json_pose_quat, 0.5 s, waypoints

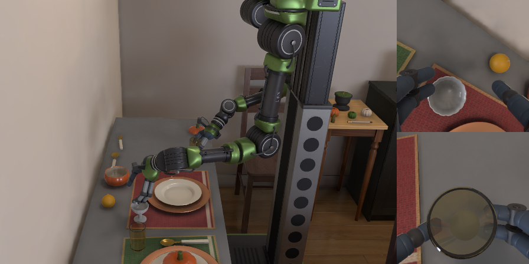R 326 -139 836, 64 -7 -77, -11 -99 -1, 46, tips 0 -32 129, 12 32 131, -12 31 131. L 564 304 888, 54 1 -84, 39 -89 24, 70, tips 0 45 145, 12 -42 145, -12 -42 145. Base. Camera 432 1612 1768, -6 -90 -44, -100 5 4
{"right": {"position": [0.326, -0.139, 0.836], "rotation": [0.016, 0.939, -0.052, 0.339], "gripper": 0.046, "thumb": [0.000, -0.032, 0.129], "index": [0.012, 0.032, 0.131], "middle": [-0.012, 0.031, 0.131]}, "left": {"position": [0.564, 0.304, 0.888], "rotation": [0.062, 0.933, 0.225, 0.272], "gripper": 0.070, "thumb": [0.000, 0.045, 0.145], "index": [0.012, -0.042, 0.145], "middle": [-0.012, -0.042, 0.145]}, "base": [0.000, 0.000, 0.000]}

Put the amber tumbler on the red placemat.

{"right": {"position": [0.469, -0.050, 0.847], "rotation": [-0.030, 0.937, 0.081, 0.337], "gripper": 0.031, "thumb": [0.000, -0.025, 0.127], "index": [0.012, 0.026, 0.129], "middle": [-0.012, 0.026, 0.129]}, "left": {"position": [0.672, 0.217, 0.852], "rotation": [-0.063, 0.963, 0.111, 0.238], "gripper": 0.074, "thumb": [0.000, 0.046, 0.146], "index": [0.012, -0.045, 0.147], "middle": [-0.012, -0.045, 0.147]}}
